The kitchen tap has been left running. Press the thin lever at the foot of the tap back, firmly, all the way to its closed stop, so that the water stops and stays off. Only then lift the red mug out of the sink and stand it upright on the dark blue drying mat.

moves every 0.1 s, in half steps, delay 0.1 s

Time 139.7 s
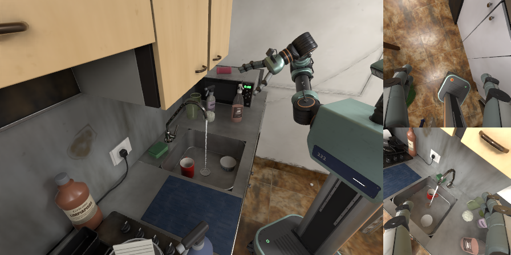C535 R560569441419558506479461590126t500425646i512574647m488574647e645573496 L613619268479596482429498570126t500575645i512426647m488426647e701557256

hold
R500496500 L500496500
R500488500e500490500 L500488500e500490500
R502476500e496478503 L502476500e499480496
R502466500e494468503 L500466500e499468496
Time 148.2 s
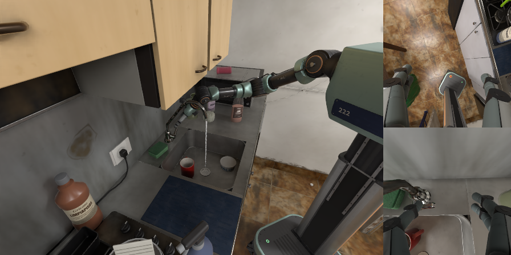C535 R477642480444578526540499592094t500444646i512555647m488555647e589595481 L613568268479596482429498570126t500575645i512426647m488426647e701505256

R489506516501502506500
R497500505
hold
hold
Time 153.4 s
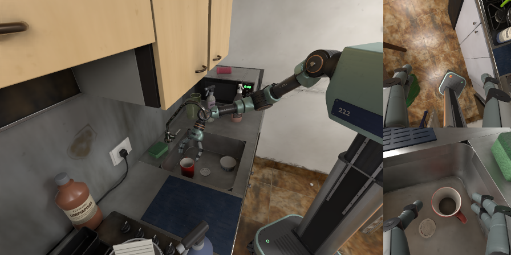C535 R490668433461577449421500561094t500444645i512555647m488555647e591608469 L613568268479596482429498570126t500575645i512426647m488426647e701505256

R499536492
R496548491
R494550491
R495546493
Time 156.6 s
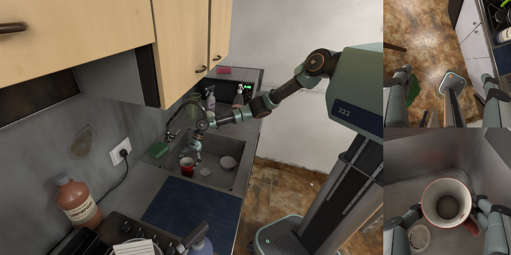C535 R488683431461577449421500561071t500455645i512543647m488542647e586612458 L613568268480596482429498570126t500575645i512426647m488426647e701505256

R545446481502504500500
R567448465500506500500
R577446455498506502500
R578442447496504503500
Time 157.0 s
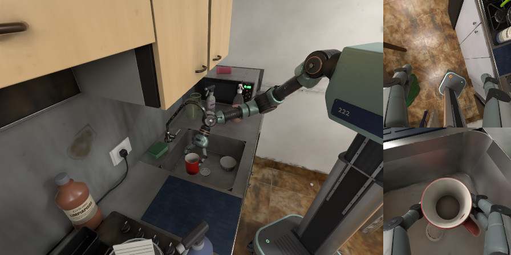C535 R498673426459578452423499564071t500455645i512543647m488542647e596612468 L613568269479596482429498570126t500575645i512426647m488426647e701506256

R569434445498504500500
R550430440498504500500
R535426435
R518422430
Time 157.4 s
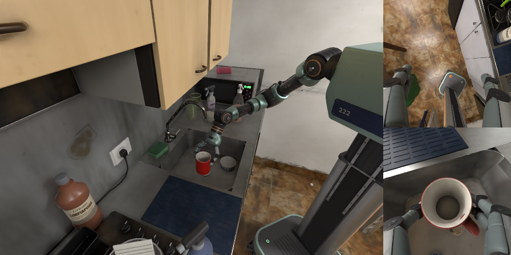C535 R511660414457577453425499566071t500455645i512543647m488542647e607608477 L613568268479596482429498570126t500575645i512426647m488426647e701505256

R503422428
R488426425500498500500
R478436423
R466448417500496500500
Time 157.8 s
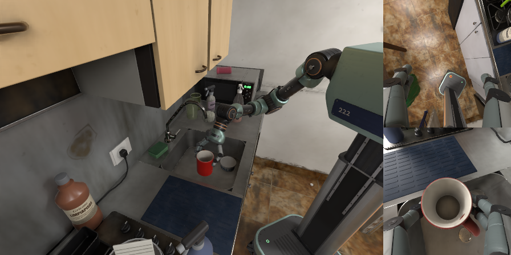C535 R510645399457577452425499566071t500455645i512543647m488542647e604614469 L613568268480596482429498570126t500575645i512426647m488426647e701505256

R458464414
R453480411500494500500
R453492409500494500500
R453498409498494500500
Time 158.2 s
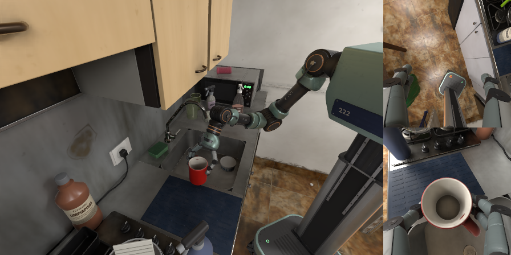C535 R501639380459577451423499563071t500455645i512543647m488542647e594622443 L613568268479596482429498570126t500575645i512426647m488426647e701505256

R453502413498496500500
R460504424500496500500
R466504435
R475502452500498502500
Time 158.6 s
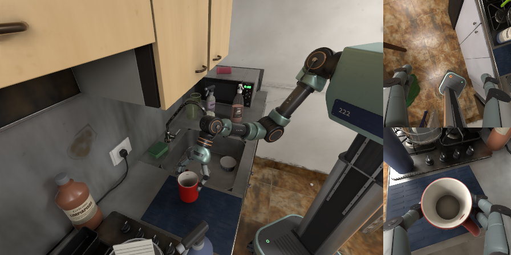C535 R491641362462577449420500561071t500455645i512543647m488542647e586621420 L613568268479596482429498570126t500575645i512426647m488426647e701506256

R484498468
R491498485
hold
R503496504
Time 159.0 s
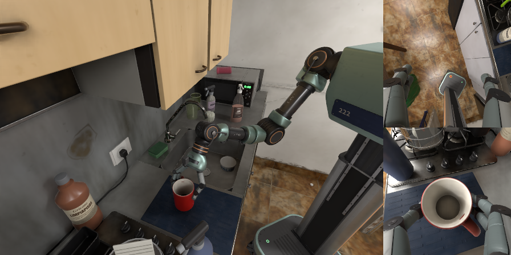C535 R488641356462577449420500560071t500455645i512543647m488542647e582618412 L613568268479596482429498570126t500575645i512426647m488426647e701506256

hold
R502498502
R500508502
R502520502
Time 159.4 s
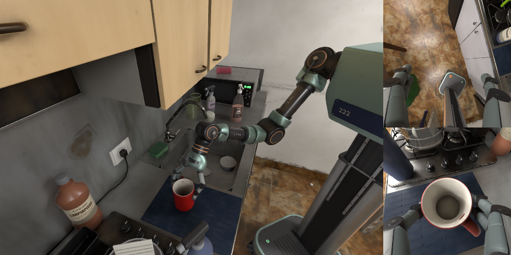C535 R488642356461577449420500560071t500455645i512543647m488542647e582618412 L613568268479596482429498570126t500575645i512426647m488426647e701506256

R503524504
R503518504
R503510504
R502506502
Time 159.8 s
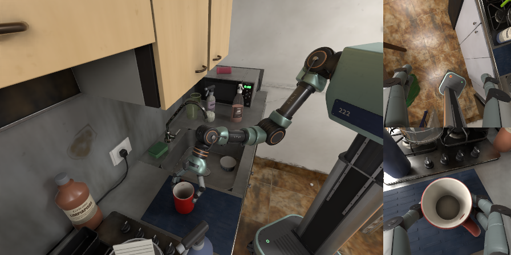C535 R488647356461577449420500560071t500455645i512543647m488542647e583619413 L613568268479596483429498570126t500575645i512426647m488426647e701506256

hold
hold
hold
R503498504t500514499i500488499m500489499
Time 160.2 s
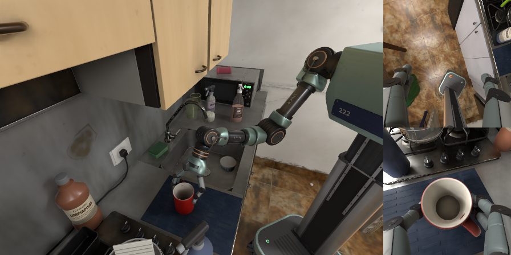C535 R488647356461577449420499560071t500455645i512543647m488542647e583619413 L613568268479596482429498570126t500575645i512426647m488426647e701506256

R503498506t500501500i500500501m500500501
R503496506t500499500i500502500m500502500
Rt500498500i500502500m500503500
Rt500497500i500503500m500503500
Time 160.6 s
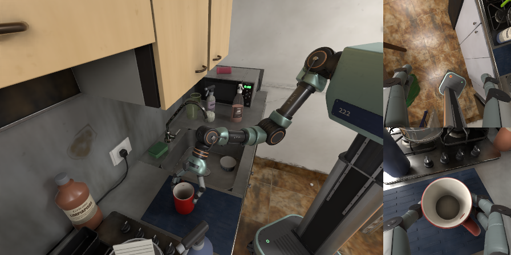C535 R488647356461577449420500560075t500453645i512546647m488545647e583619413 L613568268479596482429498570126t500575645i512426647m488426647e701506256

Rt500493500i500507500m500508500 L502498502
R503494504t500484500i500515500m500515500
R503490504t500478500i500518500m500521500
R503478506t500479500i500521499m500518500
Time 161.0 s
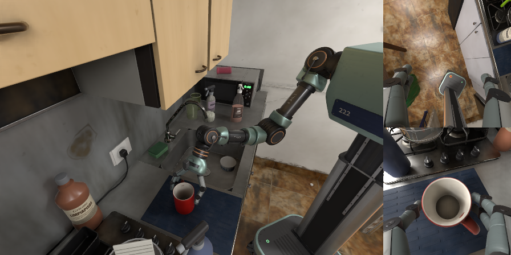C535 R488646356461577449420500560097t500442646i512556647m488556647e584619413 L613568268479596482429498570126t500575645i512426647m488426647e701506256

R505464507t500488500
R512446512m500508499
R524434518t500499500
R548436530
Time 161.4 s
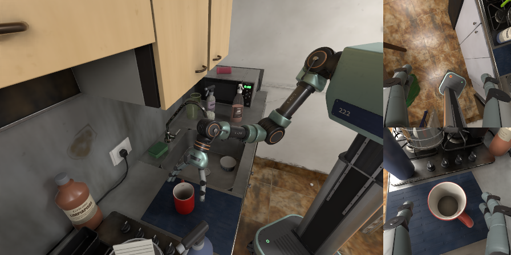C535 R489638358461577449420499560126t500426646i512574646m488572647e583619414 L613568268479596483429498570126t500575645i512426647m488426647e701506256

R568448540
R577464543
R572482538
R543494523
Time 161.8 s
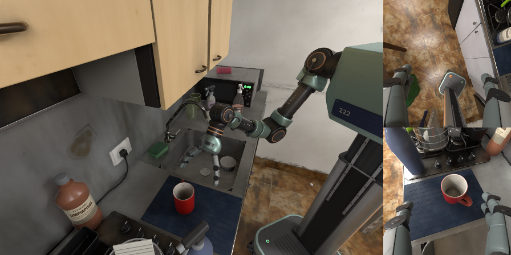C535 R503628366461577449420499560126t500425646i512574646m488574646e589622420 L613568268479596483429498570126t500575645i512426647m488426647e701506256

R516498509
hold
R500500500
hold
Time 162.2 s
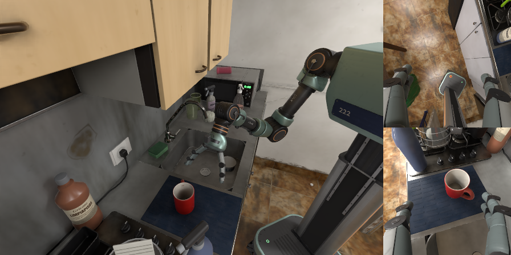C535 R506628367461577449420499560126t500425646i512574646m488574646e592624424 L613568268479596483429498570126t500575645i512426647m488426647e701506256

hold
R503498504
R503498504
hold
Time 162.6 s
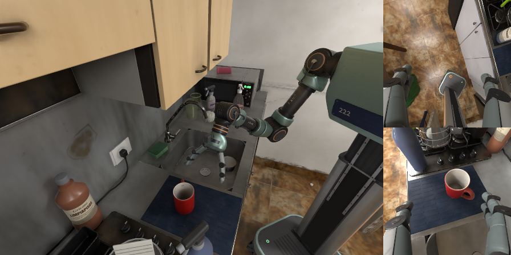C535 R507628367461577449420499560126t500425646i512574646m488574646e592624424 L613568268479596482429498570126t500575645i512426647m488426647e701506256

hold
hold
hold
hold
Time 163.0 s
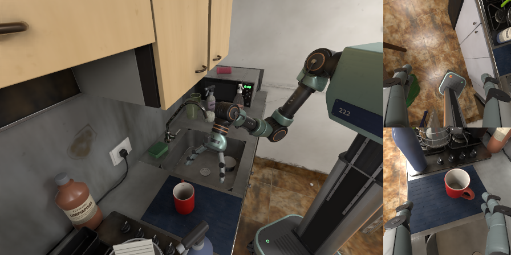C535 R507628367461577449420500560126t500425646i512574646m488574646e592624424 L613568268479596483429498570126t500575645i512426647m488426647e701506256

hold
hold
hold
hold
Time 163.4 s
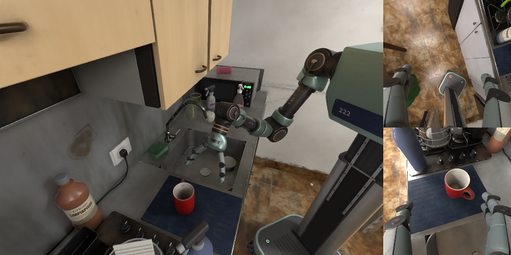C535 R507628368461577449420500560126t500425646i512574646m488574646e592624424 L613568268479596482429498570126t500575645i512426647m488426647e701506256

hold
hold
hold
hold
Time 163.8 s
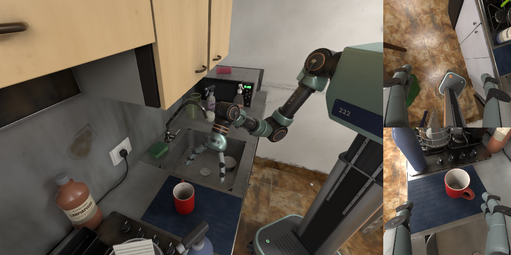C535 R507628367461577449420500560126t500425646i512574646m488574646e592624424 L613568268479596482429498570126t500575645i512426647m488426647e701506256

hold
hold
hold
hold
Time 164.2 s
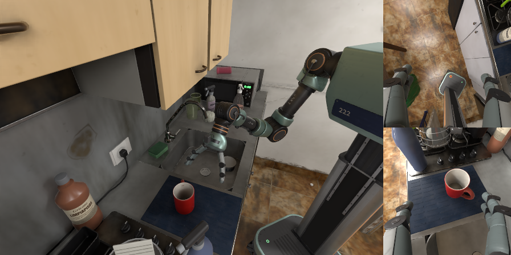C535 R507628367461577449420500560126t500425646i512574646m488574646e592624424 L613568268479596482429498570126t500575645i512426647m488426647e701506256

done
